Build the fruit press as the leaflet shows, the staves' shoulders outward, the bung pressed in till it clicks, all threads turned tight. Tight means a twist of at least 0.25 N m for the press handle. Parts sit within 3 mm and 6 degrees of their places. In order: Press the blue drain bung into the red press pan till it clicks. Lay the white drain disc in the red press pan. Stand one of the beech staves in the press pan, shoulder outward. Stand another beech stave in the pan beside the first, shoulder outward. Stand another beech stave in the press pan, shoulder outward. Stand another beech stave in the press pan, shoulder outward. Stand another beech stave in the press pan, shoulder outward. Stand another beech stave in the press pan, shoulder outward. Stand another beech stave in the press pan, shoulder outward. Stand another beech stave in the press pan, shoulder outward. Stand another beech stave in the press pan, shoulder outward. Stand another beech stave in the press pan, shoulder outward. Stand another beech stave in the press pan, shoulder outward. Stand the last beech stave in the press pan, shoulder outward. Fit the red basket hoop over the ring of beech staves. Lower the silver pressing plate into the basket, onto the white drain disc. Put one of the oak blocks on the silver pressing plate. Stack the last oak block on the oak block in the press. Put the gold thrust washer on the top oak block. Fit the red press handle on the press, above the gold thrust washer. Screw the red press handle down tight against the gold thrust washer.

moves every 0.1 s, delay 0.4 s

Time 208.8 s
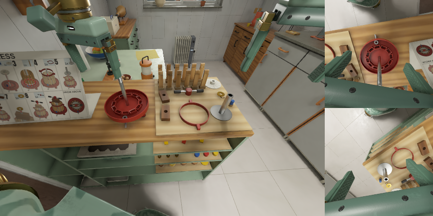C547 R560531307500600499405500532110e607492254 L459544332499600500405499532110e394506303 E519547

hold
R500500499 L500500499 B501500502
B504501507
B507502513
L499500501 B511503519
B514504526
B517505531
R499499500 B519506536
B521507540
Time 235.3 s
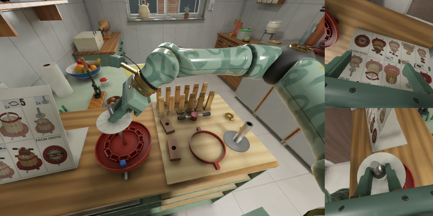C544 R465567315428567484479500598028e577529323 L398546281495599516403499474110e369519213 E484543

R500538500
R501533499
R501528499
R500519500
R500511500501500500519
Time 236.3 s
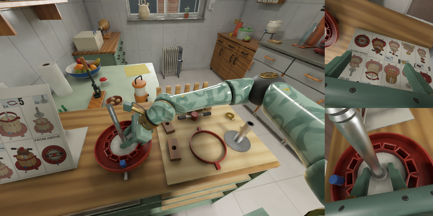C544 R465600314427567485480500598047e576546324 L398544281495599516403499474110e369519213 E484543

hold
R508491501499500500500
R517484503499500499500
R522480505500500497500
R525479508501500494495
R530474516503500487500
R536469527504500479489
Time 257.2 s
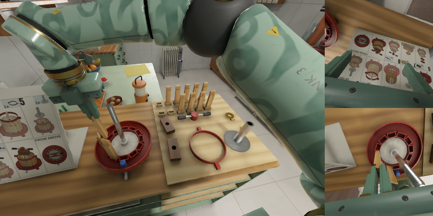C544 R452567315502600501598497521006e522505306 L398545281495599516403499474110e369519213 E484543

hold
hold
R500501500
R500502500499501500500
R500503499
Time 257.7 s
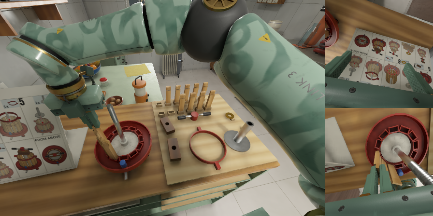C544 R451573312502600500598498521006e522507307 L398545281495599516403499474110e369519213 E484543

R500504499
R501505499
R501505500
R500505500
R500505500
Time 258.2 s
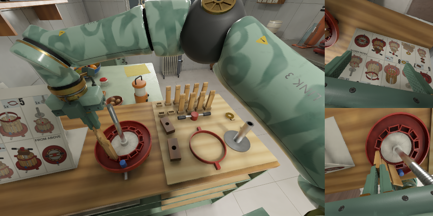C544 R451574312502600499598498520006e522508307 L398545281495599516403499474110e369519213 E484543

R500505500
R501504500500500500516
R501502500
hold
R500500499
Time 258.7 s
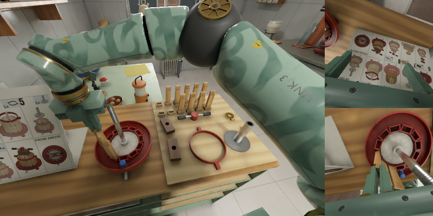C544 R451577312502600499598498520006e521509308 L398545281495599516403499474110e369519213 E484543

hold
hold
hold
hold
hold
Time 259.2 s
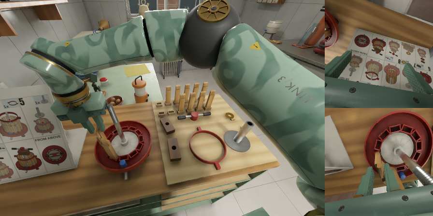C544 R451578312503600499598498520022e521510308 L398545281495599516403499474110e369519213 E484543

R500498500
R500490500
R501482500500499500500
R506479505500496500500
R513480513500491500500
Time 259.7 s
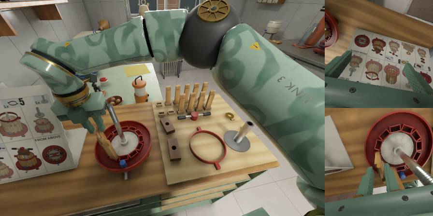C544 R451578312503600499598498520022e521510308 L398545281495599516403499474110e369519213 E484543

R524484526500485500500
R532487537500479500503
R537490542500473500500
R539494544500468500500
R540496545500466500500
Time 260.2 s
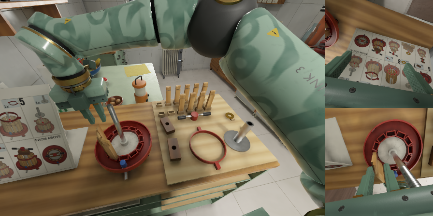C544 R455569316502600499595498530022e524506308 L398545281495599516403499474110e369519213 E484543

R540498545500465500500
R540500545500464500500
R540501545500463500503
R540503545500465500500
R539505544500468500500
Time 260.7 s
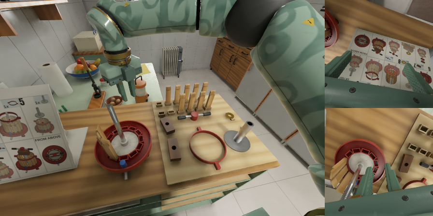C544 R476565340501600500564499577025e542504315 L398545281495599516403499474110e369519213 E484543

R538507542500471500500
R535508539500476500500
R528509531500483500500
R520511523501490500500
R513514516501495499500
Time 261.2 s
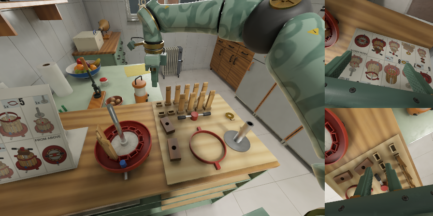C544 R498567365500600499504501600028e554508319 L398545281495599516403499474110e369519213 E484543

R509515510
R504513504
R501508501
R500504500
hold
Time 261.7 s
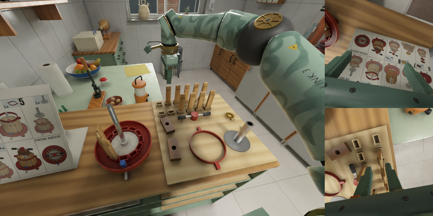C544 R511574379500600499481501598028e555515322 L398545281495599516403499474110e369519213 E484543

hold
R500499499
hold
R500501499
R500509499
R500516499500500501500
R500516499
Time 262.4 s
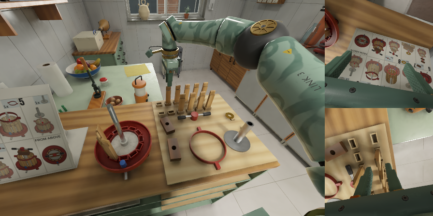C544 R511577380501600499481501598028e555517322 L398545281495599516403499474110e369519213 E484543

R500512499
R500505500
R501501500
hold
R500500499500500500472
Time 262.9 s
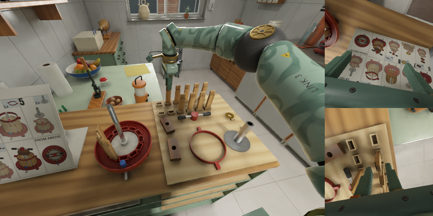C544 R511583379500600499481501598028e556520323 L398545281495599516403499474110e369519213 E484543

hold
hold
hold
R501499500
hold
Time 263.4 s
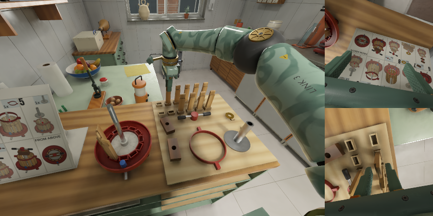C544 R511585380500600499481501598017e556521323 L398545281495599516403499474110e369519213 E484543

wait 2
R500489499
R499478498
R494471488
R488469476
R482472462
R476477450500500500500
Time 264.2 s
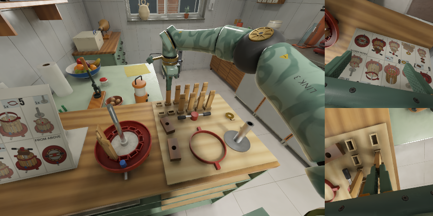C544 R511583379500600499481501598006e556520323 L398545281495599516403499474110e369519213 E484543

R473482445
R472487443
R471491443500499500500
R471493443e490485492
R471495442
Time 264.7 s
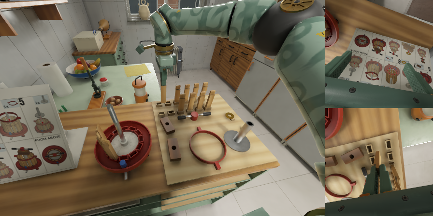C544 R503568364500600501481499598006e561508319 L398545281495599516403499474110e369519213 E484543

R471497442
R471500442
R471503443500500500500
R473507446
R476511451
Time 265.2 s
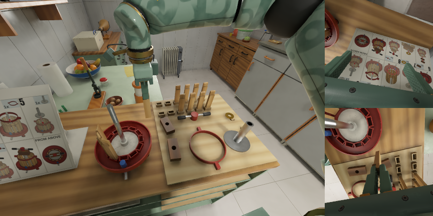C544 R487563333500600502480498598006e557499315 L398545281495599516403499474110e369519213 E484543

R484516466499499501500
R491518483
R496515493
R499510498
hold
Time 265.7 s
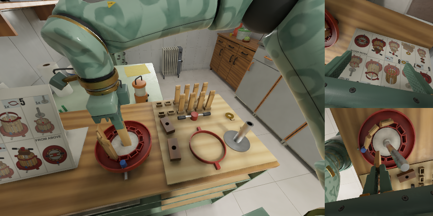C544 R472567302501600502480498598006e541499312 L398545281495599516403499474110e369519213 E484543

hold
hold
R501501500
R501503499500500501500
R500504499
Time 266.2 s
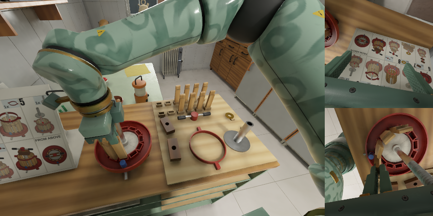C544 R470573299500600502480499598006e539501313 L398545281495599516403499474110e369519213 E484543

R500504500
R501505500
R501505500
R500505500
R500505500
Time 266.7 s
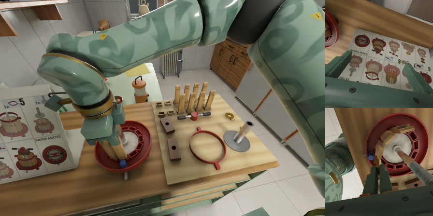C544 R470574299499600501480498598006e540502313 L398545281495599516403499474110e369519213 E484543

R500505499
R500505499500500500516
hold
hold
hold
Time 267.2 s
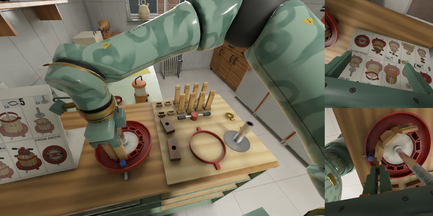C544 R470577299499600501480499598006e539504314 L398545281495599516403499474110e369519213 E484543

hold
hold
hold
hold
hold
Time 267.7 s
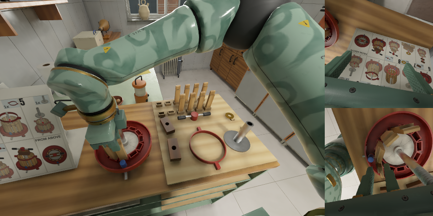C544 R470578299499600501480499598022e539504314 L398545281495599516403499474110e369519213 E484543

R501490500
R502480501
R507477508
R515480516
R525484528
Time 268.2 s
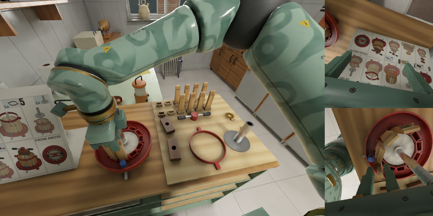C544 R470578299499600501480499598022e539504314 L398545281495599516403499474110e369519213 E484543

R534487539499500500503
R539491544499501500500
R540495545500501499500
R540497545
R540499545
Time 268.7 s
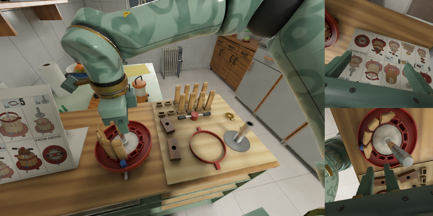C544 R479567309499600501480499598022e548499314 L398545281495599516403499474110e369519213 E484543

R541501546500501499500
R541503546500501499503
R540505546
R540508545500500499500
R538512542
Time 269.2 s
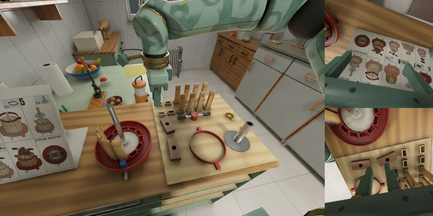C544 R501565334499600500481500598025e569501316 L398545281495599516403499474110e369519213 E484543

R533515538
R522517526
R512518514
R505514506
R501509501
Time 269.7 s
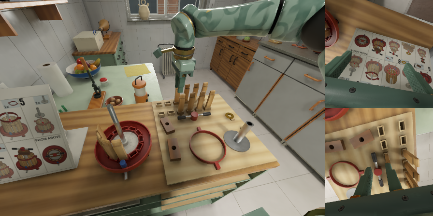C544 R522570358499600499481501598028e581506316 L398545281495599516403499474110e369519213 E484543

hold
R500501499
hold
hold
R500509500
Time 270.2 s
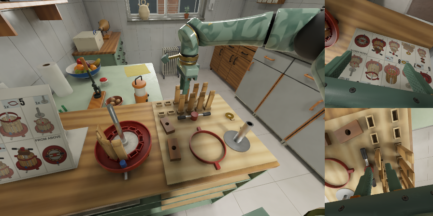C544 R527577364500600499481501598028e582511318 L398545281495599516403499474110e369519213 E484543

R500518500500500499500
R500517500
R500512499
R500506499
hold
hold
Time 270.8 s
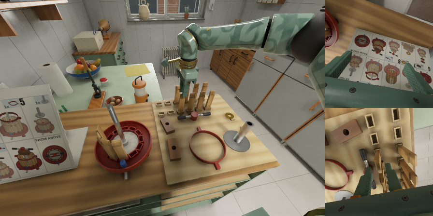C544 R527581364501600499481501598028e582513319 L398545281495599516403499474110e369519213 E484543

R500499500500500500472
hold
hold
hold
hold
hold
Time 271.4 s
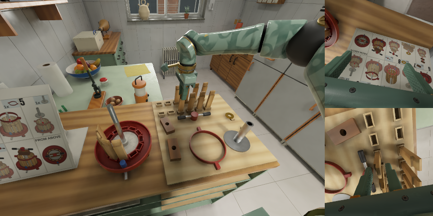C544 R527585364501600499481501598028e582515319 L398545281495599516403499474110e369519213 E484543

R500490499
R499481499500501500500e499487495
R496476497500505500500
R489475493500511500500
R475475485500520500500
R463476477500529500500
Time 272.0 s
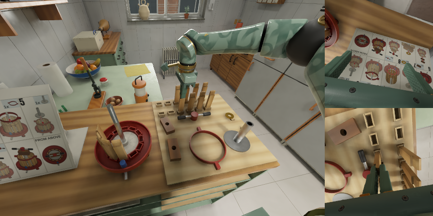C544 R527583364501600499481501598006e582514319 L398545281495599516403499474110e369519213 E484543

R454479473501538500500
R450484470501543500500
R449488469500546500500
R450491470500547500500
R451494470501548500500
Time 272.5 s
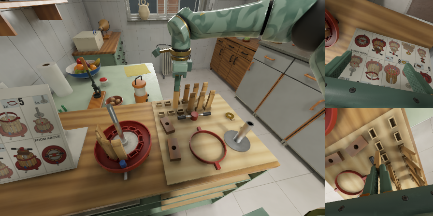C544 R516569358501600499512500599006e575506317 L398545281495599516403499474110e369519213 E484543

R451496470501548500500
R449498469500546501500
R448500468500544501500
R450502470500539500500
R455504473500532500500
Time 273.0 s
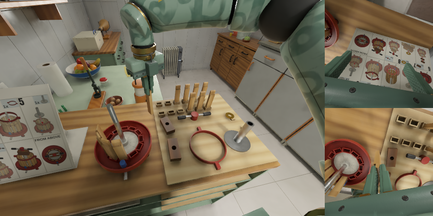C544 R486563340503600500589498546006e550501315 L398545281495599516403499474110e369519213 E484543

R464507478500522500500
R474509484501512501500
R483513490501506501500
R490517494
R495515497
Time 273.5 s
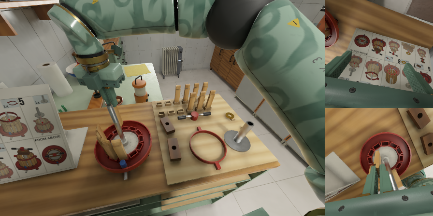C544 R461564325503600498598497480006e530504310 L398545281495599516403499474110e369519213 E484543

R499509499
R501504500
hold
hold
hold
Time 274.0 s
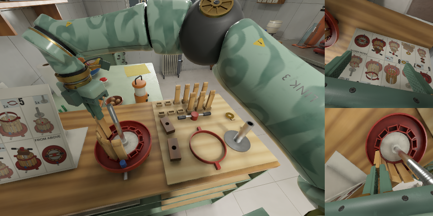C544 R452571319503600499595497468006e521509308 L398545281495599516403499474110e369519213 E484543

R501500500
R501502500499499500500
R500503500
R500504500
R500505500
R501505500
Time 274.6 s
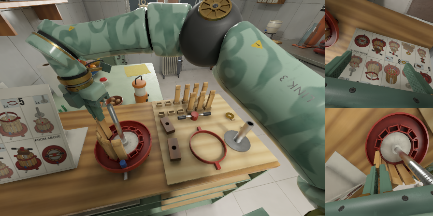C544 R452573320503600499595497468006e522509308 L398545281495599516403499474110e369519213 E484543

R501505500
R500505500
R500505499
R501504499500500500516
R501502500
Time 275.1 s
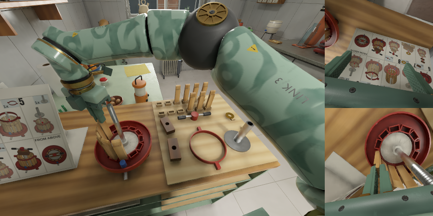C544 R452576320503600498595497469006e521511309 L398545281495599516403499474110e369519213 E484543

hold
hold
hold
hold
hold
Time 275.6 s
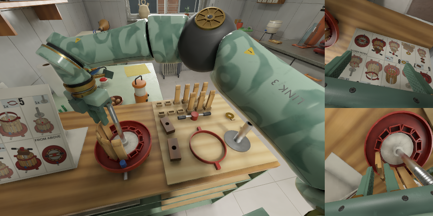C544 R452578320503600498595497469022e521512309 L398545281495599516403499474110e369519213 E484543

hold
R500498499
R500491499
R501482500501500500500
R507479505501496500500
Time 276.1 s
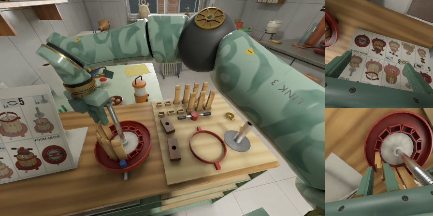C544 R452578320503600498595497469022e521512309 L398545281495599516403499474110e369519213 E484543

R515481512500490500500
R527484523500480500500
R538487533500471500503
R545490538500464500500
R547493540500459500500
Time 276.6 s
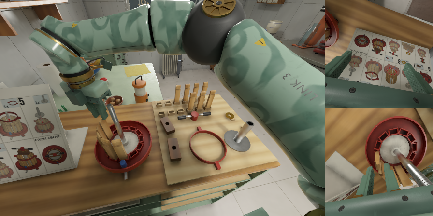C544 R454571322503600499596497473022e523509309 L398545281495599516403499474110e369519213 E484543

R547496540500455500500
R546498540500453500500
R546499540500453500500
R547501540499453500503
R547503540499453500500
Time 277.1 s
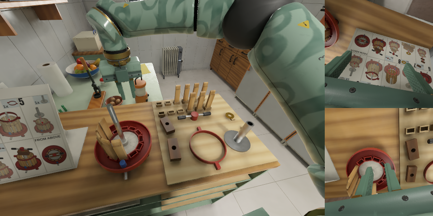C544 R476565341502600500593498537025e541504315 L398545281495599516403499474110e369519213 E484543

R546504541500456500500
R545506540501461500500
R543509536500467500500
R535510529500476500500
R526511522501485499500
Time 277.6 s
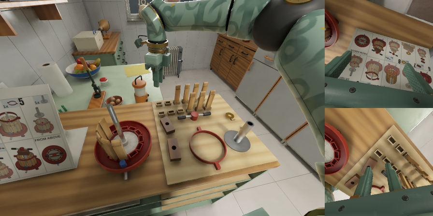C544 R502566363500600499529501596028e558507319 L398545281495599516403499474110e369519213 E484543

R518513515501492499500
R512515510
R506513505
R501510501
R500504500
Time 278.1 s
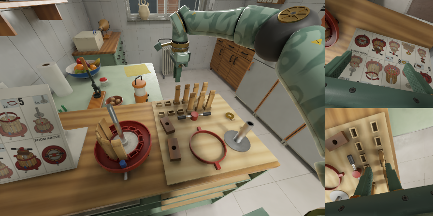C544 R521572380500600499482501598028e564513321 L398545281495599516403499474110e369519213 E484543

hold
hold
hold
R499509499
R499518499
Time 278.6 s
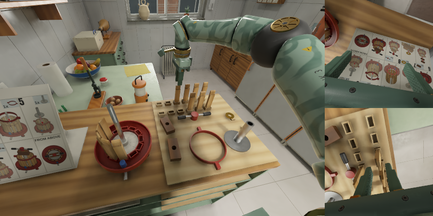C544 R524577382500600499481501598028e564517322 L398545281495599516403499474110e369519213 E484543

R500518500
R501512500
hold
R500501499
hold
R500499500500500500472
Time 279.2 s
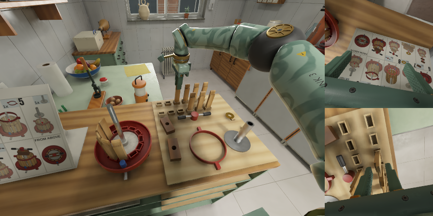C544 R523584382500600499481501598028e565519323 L398545281495599516403499474110e369519213 E484543

R500499500
hold
hold
hold
hold
R500489499
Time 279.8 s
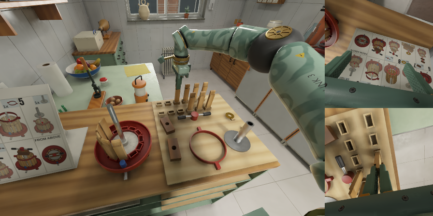C544 R523584382500600499481501598006e565520323 L398545281495599516403499474110e369519213 E484543

R499478497
R494471488500498501500
R487469476500495500500
R479472462500492500500
R472477451500491500500
R469483445500489500500e505479491
